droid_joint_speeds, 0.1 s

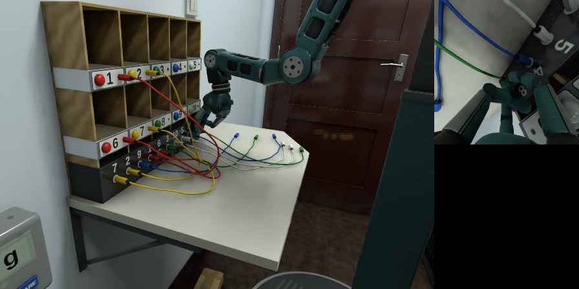R joints -5 13 83 -3 -108 -14, 500 49 48, 45 15 -88, 83 28 47, 19, tips 0 30 106, 10 6 151, -10 6 151. Torso joints 759. Base. Camera -150 751 353, 60 -72 -35, -76 -65 4

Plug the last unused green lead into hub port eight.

[0.00, 0.01, -0.01, 0.00, 0.00, 0.00, 0.77, 0.000, 0.000, 0.000, 0.010, 0.000, -0.020, -0.010, 0.000, -0.020, 0.000, 0.000, 0.000, 0.00]
